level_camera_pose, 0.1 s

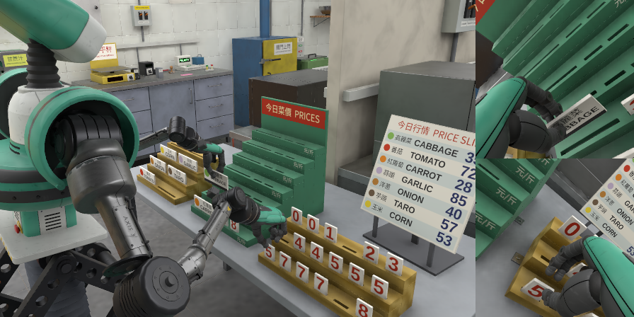R 70 580 926, 16 98 13, 76 -20 61, 18, tips 15 30 124, 23 63 125, 6 63 125, -10 40 66, -21 39 59. L -89 512 1237, 7 99 12, -78 13 -61, 2, tips 15 -38 124, 24 -55 125, 6 -54 125, -10 -42 56, -22 -42 51. Base. Camera 662, -1 35 94, 100 3 0
R518645482516598513576480561018t500500500i500500500m500500500r500500500l500500500 L478628559507599512422513439002t500500500i500500500m500500500r500500500l500500500 B500500500

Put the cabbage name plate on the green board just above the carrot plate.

R518645482516598513576479561017m500499500 L478636559507599512422513439000t501489497i499504498m500505498
